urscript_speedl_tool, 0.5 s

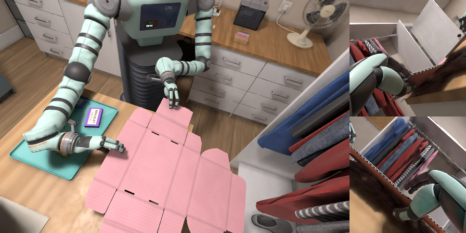R -112 545 244, 71 71 -2, 70 -70 -11, 45, tips 13 11 104, 18 68 105, 4 69 105. L 64 559 457, 11 62 -77, -31 76 57, 0, tips 11 -33 103, 18 -43 104, 1 -47 104. Base. Camera 1439, 11 80 59, 99 -14 0

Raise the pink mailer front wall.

speedl(in_tool([0.001, 0.007, 0.007, 0.00, -0.02, 0.01]), a=5) # right
rq_move(146) # right
set_thumb([0.000, 0.000, 0.001]) # right
set_index([0.000, -0.004, 0.000]) # right
set_middle([0.000, -0.007, 0.001]) # right
speedl(in_tool([0.000, 0.000, 0.000, 0.00, 0.00, 0.00]), a=5) # left
rq_move(255) # left
set_thumb([-0.002, 0.010, 0.008]) # left
set_index([0.001, -0.006, 0.006]) # left
set_middle([0.000, -0.009, 0.006]) # left
set_base([0.000, 0.000, 0.000])
